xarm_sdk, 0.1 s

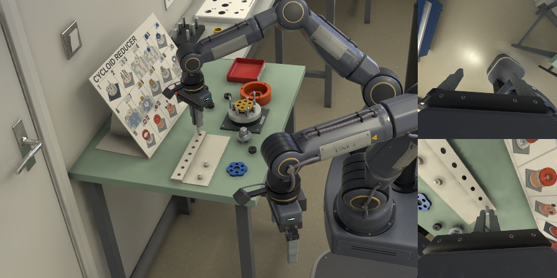R 586 -72 65, 0 0 -100, 86 -51 0, 9. L 202 461 200, 0 0 -100, 47 -88 0, 110. Base. Camera -10 1367 1186, 29 -74 -61, -95 -30 -9
right.set_servo_cartesian([585.9, -71.6, 65.2, -180.0, 0.0, 59.3])
right.set_gripper_position(66)
left.set_servo_cartesian([202.3, 461.1, 199.9, 179.7, 0.0, 28.3])
left.set_gripper_position(850)
base.move(0.0, 0.0, 0.0)

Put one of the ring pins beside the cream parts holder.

right.set_servo_cartesian([584.9, -72.8, 61.2, -180.0, 0.0, 59.3])
right.set_gripper_position(0)
left.set_servo_cartesian([202.4, 461.2, 199.8, 179.8, 0.0, 28.3])
base.move(0.1, -0.1, 0.0)
